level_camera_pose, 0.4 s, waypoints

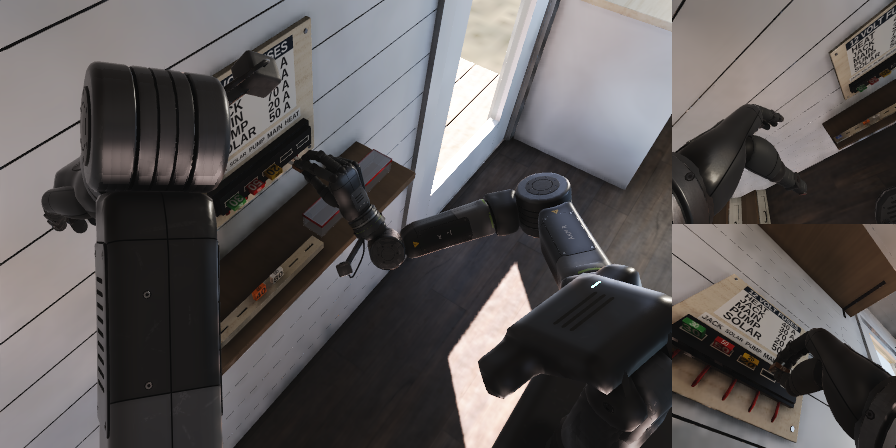R -51 726 733, -78 -7 62, 5 -100 -4, 2, tips 16 38 123, 25 56 126, 6 56 125, -10 43 56, -22 42 51. L -173 401 310, 0 100 0, 79 0 -61, 96, tips 15 12 123, 21 -106 124, 4 -106 125, -13 -107 122, -28 -104 102. Base. Camera 906, 1 77 63, 100 -1 0
R487682433422493562505400496002t500500500i500500500m500500500r500500500l500500500 L457600327500600500579500439096t500500500i500500500m500500500r500500500l500500500 B500500500

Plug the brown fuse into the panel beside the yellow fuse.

R487681434422491562507400494000t505540475i492472485m499479487r500499500
